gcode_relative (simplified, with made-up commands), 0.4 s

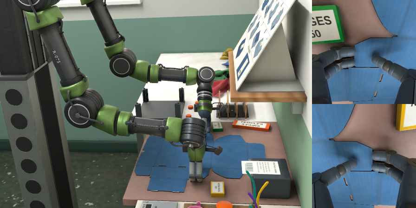R 510 -146 2, 0 10 -99, -4 -99 -10, 24, tips 0 -20 129, 12 21 131, -12 21 131. L 523 156 2, 0 -10 -99, -4 -99 10, 27, tips 0 22 130, 12 -22 131, -12 -22 131. Base. Camera 599 -1332 776, -17 91 -39, 99 15 -7

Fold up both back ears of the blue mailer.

T1 G91 G1 X-0.1 Y3.4 Z15.3 A0.0 B0.0 C0.0 S25.2
T1 M100 (thumb) 0.0 -0.4 0.3
T2 G91 G1 X-0.3 Y-4.1 Z15.5 A0.0 B0.0 C0.0 S9.9
T2 M100 (thumb) 0.0 -4.0 -2.0
T2 M100 (index) 0.0 1.2 -1.3
T2 M100 (middle) 0.0 0.6 -1.4
